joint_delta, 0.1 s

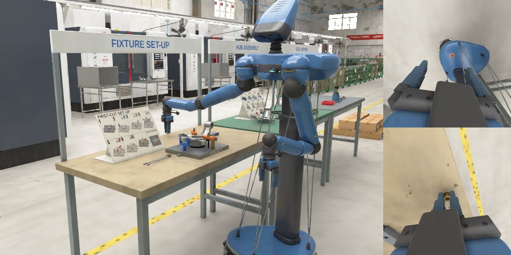R joints 63 60 34 0 -93 -77, 372 -799 882, 0 0 -100, 23 -97 0, 16. L joints 4 -31 141 0 -110 -4, 235 226 794, 0 0 -100, 0 -100 0, 94. Torso joints 608. Base. Camera 1338 1571 1432, -43 -88 -20, -90 44 -1

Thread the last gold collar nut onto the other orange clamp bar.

R500503483500512499484 L499500500500500501500 B500500500
